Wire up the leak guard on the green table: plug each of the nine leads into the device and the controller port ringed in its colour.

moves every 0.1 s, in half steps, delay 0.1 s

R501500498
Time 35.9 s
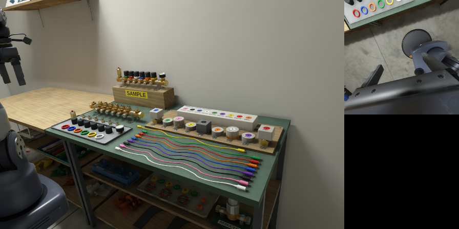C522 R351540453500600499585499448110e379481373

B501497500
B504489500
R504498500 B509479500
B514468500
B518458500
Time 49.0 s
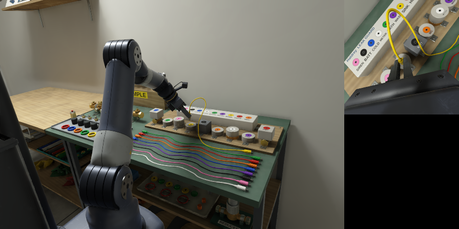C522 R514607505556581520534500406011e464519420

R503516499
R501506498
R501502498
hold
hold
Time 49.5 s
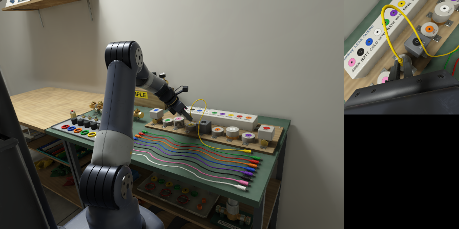C522 R515610505556580521535500406011e465520422

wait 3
R501502498
R503508499
R503512499
R501512498
R499514497
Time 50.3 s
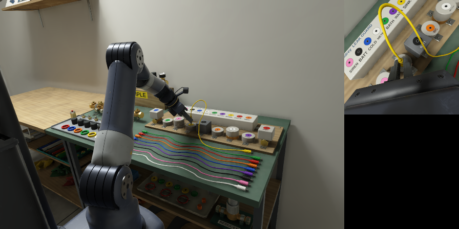C522 R516612506556580521535500406011e465521423

R499516497
R499520497
R501526498
R501528498
R501526498
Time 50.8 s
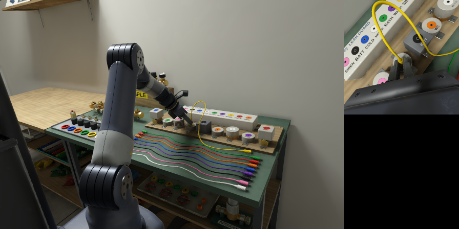C522 R515615506557579522535500406012e465522424

R501528498
R501526498
R501518498
R502508496
R502502496
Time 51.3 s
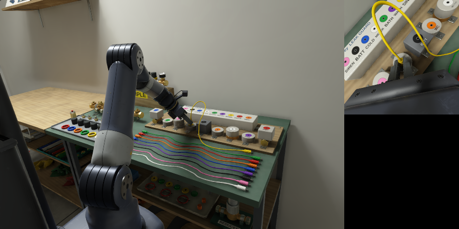C522 R515615506558578522535500406011e465522425

R502496496
hold
hold
R499496497500500500512
hold
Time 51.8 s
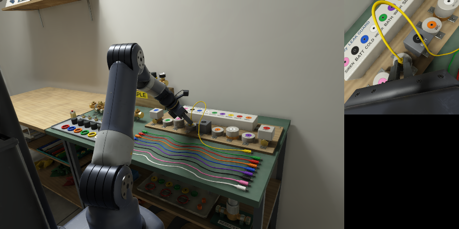C522 R516615506556580521535500406013e465522424

hold
R501498498
R494494495
R483484489
R472474479499496502500
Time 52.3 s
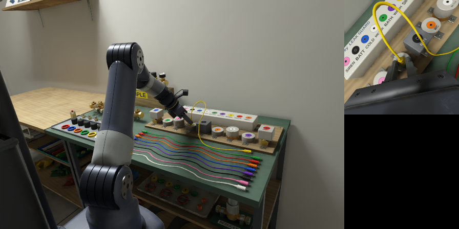C522 R514614505556580521535500406023e465521424

R468468470498488508500
R476468463495480513500
R490474463491470518500
R500482464487466520500
R507484463487466520500
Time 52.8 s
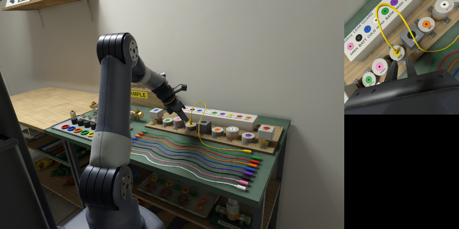C522 R509607498546585525549500413023e463514412

R514486464486466518500
R517490462485464517500
R523492460482462518500
R529490456479460519500
R535492453476456517500
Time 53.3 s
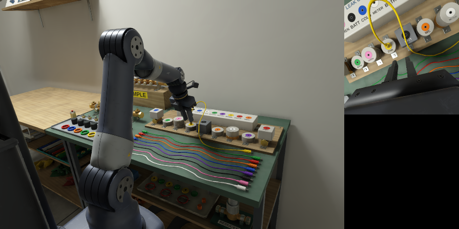C522 R514604487519596523577500436023e468511405

R538494452474454516500
R542496452472454515500
R545498451469454511500
R547498452470454507500
R549498453470454505500
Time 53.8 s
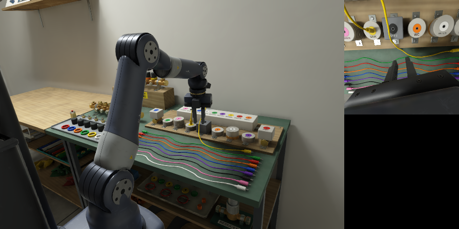C522 R524603476501600504595500469023e478515408

R548500455469454504500
R550502456468454502500
R551504457468454497500
R548504459470454493500
R546506463471454492500
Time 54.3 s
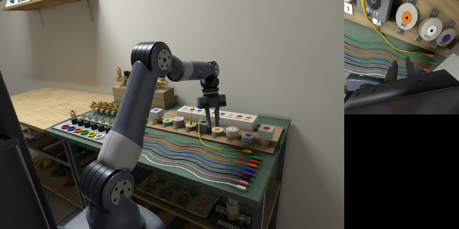C522 R539603463504596473599500516023e486521414

R548506464469454491500
R547508465471454487500
R543510468472454484500
R541512472473454482500
R540512475474454480500
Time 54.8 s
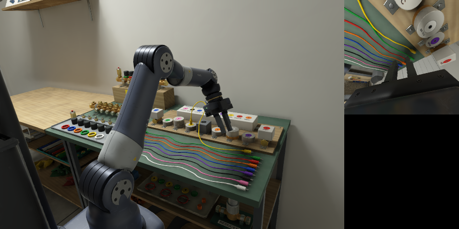C522 R551606454531584455582500557023e487524417

R535516480478454477500
R531520482479454476500
R524522488482458477500
R519522494488464480500
R511522497492474485500
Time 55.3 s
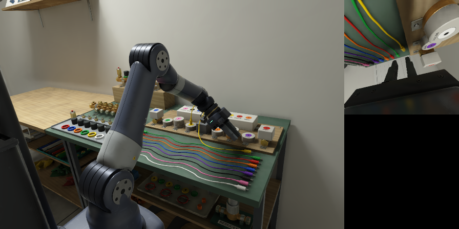C522 R560611450564566460553500585023e484522417

R505524498494484490500
R503522499498492495500
R501514498
hold
R501500498500500500500
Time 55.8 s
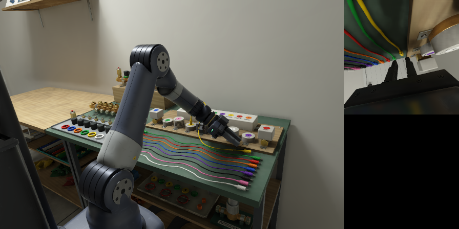C522 R561617450572560466543500590023e484523418

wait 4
R498500499
R496498498
hold
hold
hold
R516510490500500500494
R533522483
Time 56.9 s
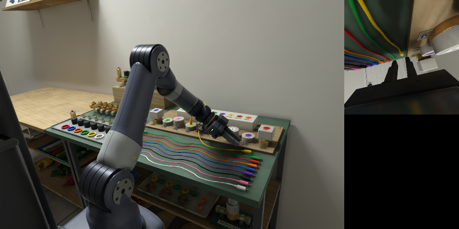C522 R561616450572560466543500590023e484523418

R537530481
R531532484
R517526489
R507516495
R501508498
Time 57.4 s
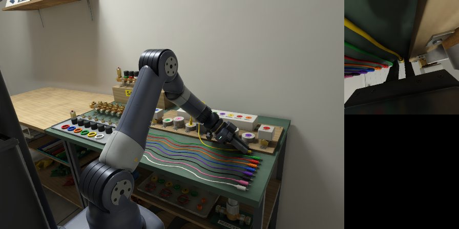C522 R568623447572561466543500590017e490527420

hold
hold
R501502498500500500482
hold
hold
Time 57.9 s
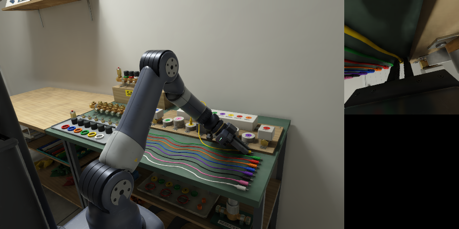C522 R569625446572560465543500590012e491528420

R500502500
R500490500
R499470502
R497442505504502506500
R496418512508508515500
R494406520514514525500
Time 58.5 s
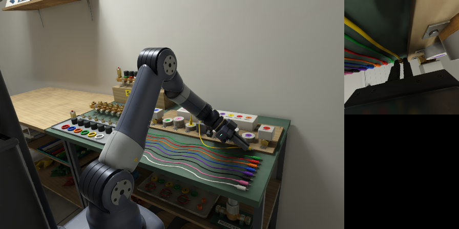C522 R568619447571562465544500590012e489525418

R492404529521520533500
R492410538525522540500
R492420543528522541500
R491434545531522541500
R492444546532524539500
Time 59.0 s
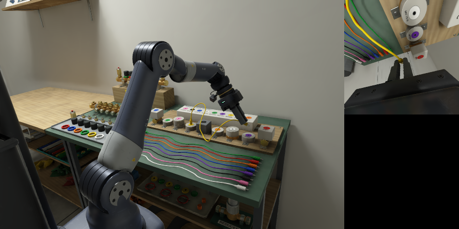C522 R567595456542585469559500581012e488521412

R493456548535524538500
R495464549536524534500
R495470549537524533500
R496476552537524533500
R497482555538524531500
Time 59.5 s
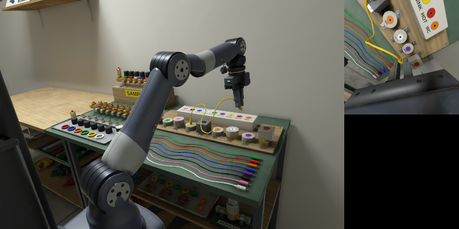C522 R565583469505600494576500565012e500530415

R498488557542524528500
R499494560544524525500
R499502563544524525500
R502512571545522523500
R505524579545522518500
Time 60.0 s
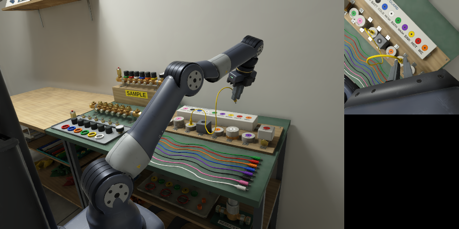C522 R564581486482593533588500547012e509537415

R507542587536518514500
R510564590519510507500
R509576579
R504572554
R502552526501502498500
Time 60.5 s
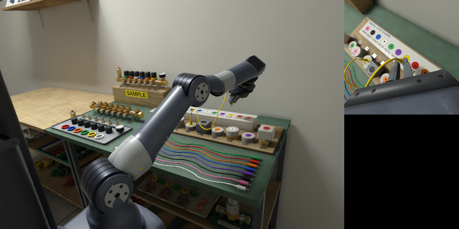C522 R566594508478580556593501536012e514550421

R500532509
R500518500
R499508497
hold
hold
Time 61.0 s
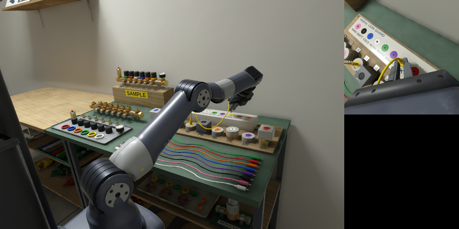C522 R567603512479580556594500535012e515553424

hold
hold
hold
R500500500
hold
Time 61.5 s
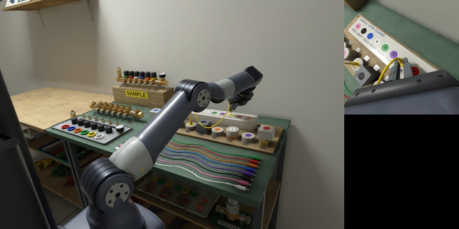C522 R567603512479580556594500535012e514553424

hold
hold
R499502497
R499508497
R498512499
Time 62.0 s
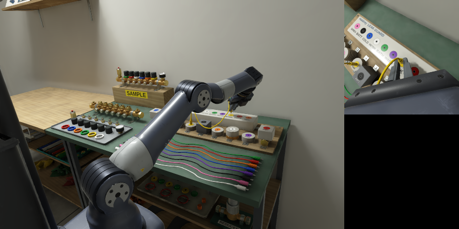C522 R567604512479580556594500535012e515554424

R498512499
R498516499
R499518497
R501524498
R500532500
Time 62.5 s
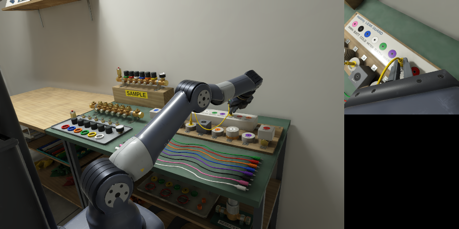C522 R567607512479579557594500535012e515554424

R500536500
R500536500
hold
R500532500
R500522500
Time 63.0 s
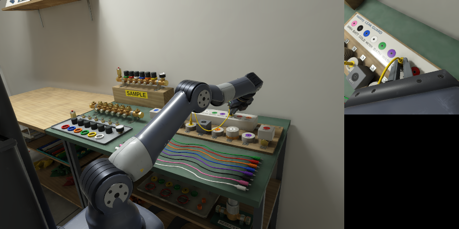C522 R567608512479578558594499535012e515554424

R498512499
R498504499
R498498499
R498496499
hold
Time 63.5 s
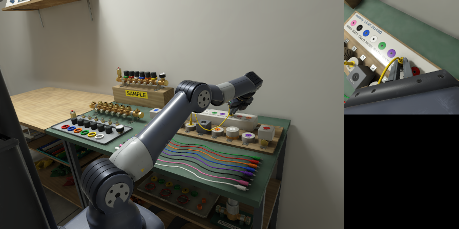C522 R567608512479580557594500535012e515554424

hold
R499496497500500500512
hold
hold
hold
R500492496
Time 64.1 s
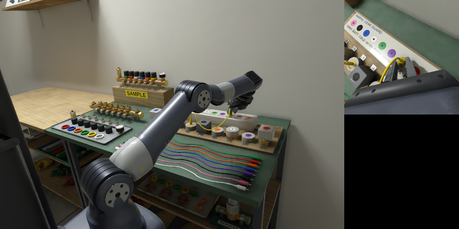C522 R567608512479580556594500535024e515554424

R501478489
R501454480
R496432469
R482416461498504499500
R462404456494512499500
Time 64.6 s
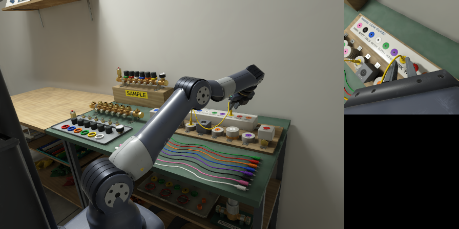C522 R567599508479580556594500535024e514549421

R443406458486524497500
R429422464478536495500
R421440471471544494500
R419454474470546498500
R416462480470548502500
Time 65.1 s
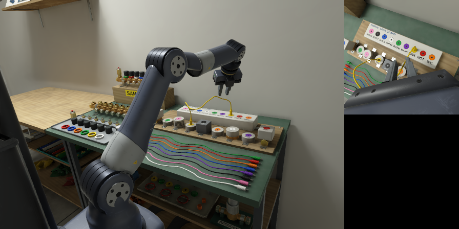C522 R552578498495588547600500510024e494524411

R414472483469548504500
R414480488470546505500
R415488490471546508500
R414492492471548512500
R415498495474548516500
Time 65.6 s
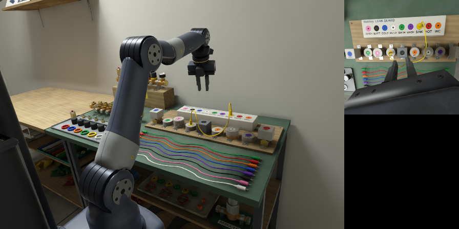C522 R529570494507598519594500466024e479517411

R416504498476548517500
R415506499477546519500
R419512501477546522500
R420516502479546523500
R422520503481546524500
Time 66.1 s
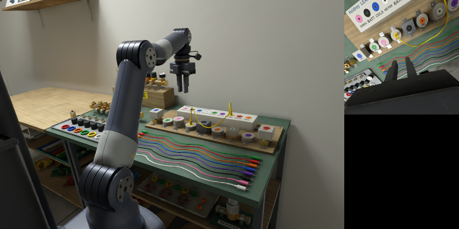C522 R506572494495600495571500429024e475520419

R424524504485548526500
R428528506486548527500
R430532509487548529500
R434536511492546529500
R438540511493546530500
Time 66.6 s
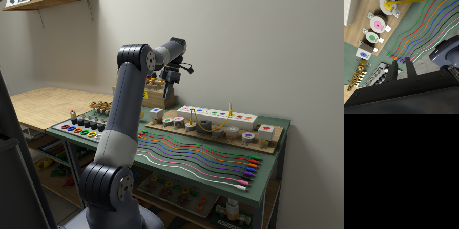C522 R488578495471595488538500407024e474523424

R444542509498546530500
R447548511500548531500
R452552514502548530500
R459558515505546530500
R463562515507546530500
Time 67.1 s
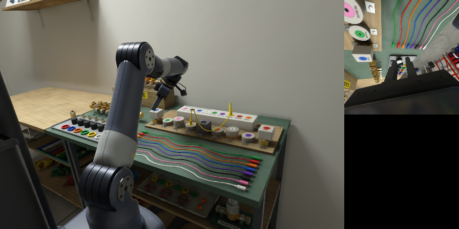C522 R471592499441580506490500400024e473521421

R470566514510546530500
R480566512510544525500
R491560509511536519500
R496552507509524513500
R498540504505512507500
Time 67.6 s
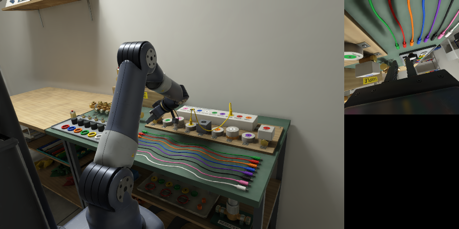C522 R464610503432563538451500413024e475521420

R499526502502504501500
R498514499
R499504497
R501500498
hold
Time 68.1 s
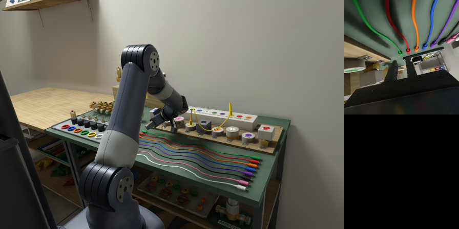C522 R463616504432560543447500415024e477523422

hold
hold
R484508510500500500494
R469520520
R465530525
R470532519
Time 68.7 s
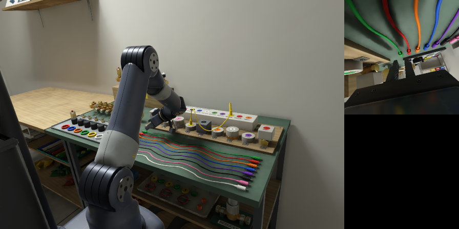C522 R460619506432560542447500415018e476525425

R481528511
R494516504
R498508499
hold
hold
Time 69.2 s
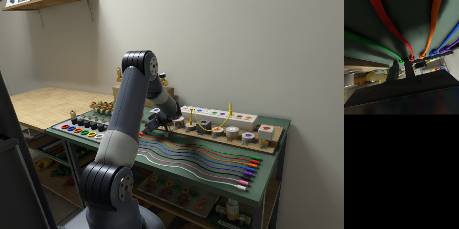C522 R456625509432560543447500415017e475528429

R499500497500500500483
hold
hold
hold
R500490500
R499470502
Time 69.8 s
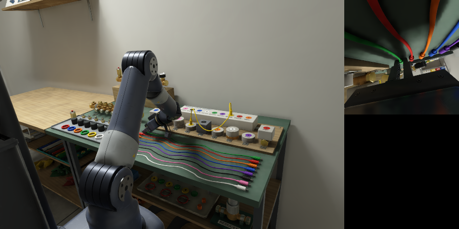C522 R456625509432560542447500415011e475528429

R493448505496494494500
R484432510490486484500
R479434514487476473500
R481446520485468468500
R489462521485466463500
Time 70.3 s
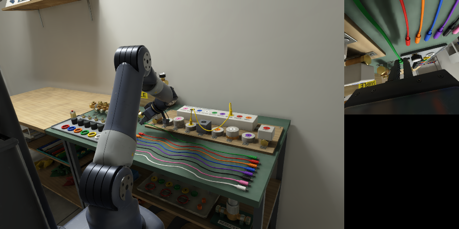C522 R453613511435567535453500412011e469523426

R497470519487466460500
R506476514490468459500
R512482513491466460500
R520486510494466459500
R525488508497466458500
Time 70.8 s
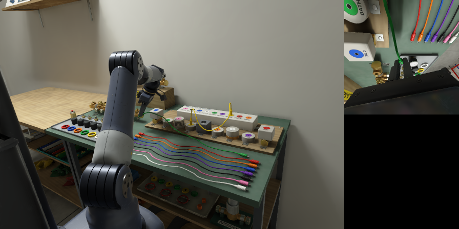C522 R453604517460591506486500401011e463528433

R531488505500466460500
R536490505503466459500
R543490504506466458500
R544492502507466459500
R548492502512466459500
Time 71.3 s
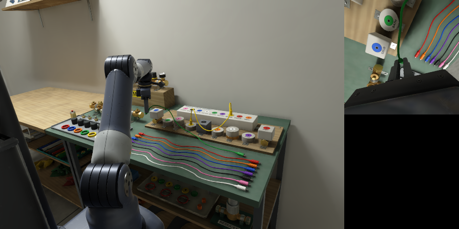C522 R460602519493600499516500401011e457531436

R550494503514466460500
R552496504516466461500
R552500504519466463500
R554504505523466464500
R553510507524466465500
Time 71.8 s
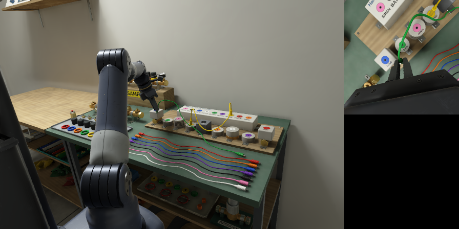C522 R475601521531594518549500413011e454524429

R546518508522472471500
R534530508514480480500
R521532506508488488500
R510526503
R503514499
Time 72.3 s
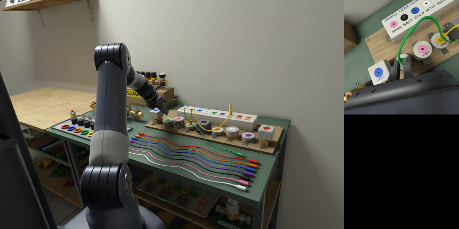C522 R485607524543581539568500426011e455521425

R501506498
R502502496
hold
hold
hold
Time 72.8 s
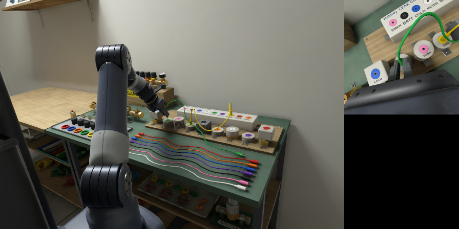C522 R485610524544580541568500427011e455522426

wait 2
R502504501
R504508502
R503512499
R501510498
R501514498
R501518498
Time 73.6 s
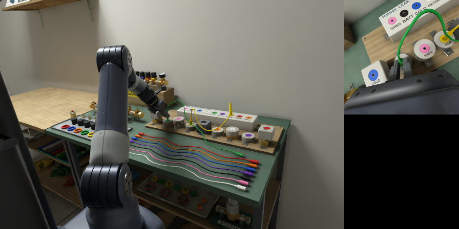C522 R486612525544580541568500427011e456523427

R501520498
R501524498
R501526498
R501526498499500502500
R501528498
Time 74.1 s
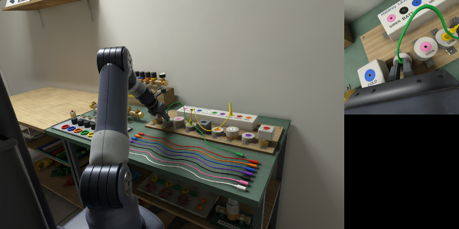C522 R486615525545579542568500427011e455524429

R501526498
R501518498
R501508498
R501502498
R501496498
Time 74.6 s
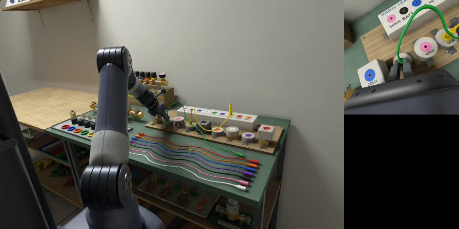C522 R486615525545579542568500427011e455524428

hold
hold
R501496498502500501513
hold
R501496498500500500500
